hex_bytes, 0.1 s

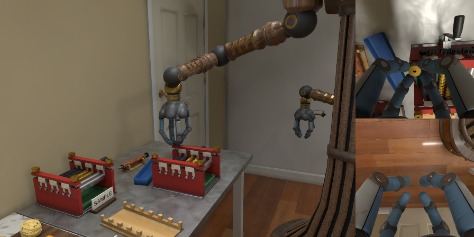R 801 584 1881, 1 100 0, -96 1 -27, 31, tips 0 -25 178, 26 0 179, 0 26 178, -26 0 179. L -24 401 1266, 0 100 0, 97 0 24, 23, tips 0 22 178, 20 -6 178, -6 -21 178, -21 6 178. Base. Camera 1309, -1 23 97, 100 3 0

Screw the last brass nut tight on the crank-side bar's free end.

800800800800800800D71800800800800800800800800800800800800800800800800800800DD88008188038148038038008008007EC7F8804800800800
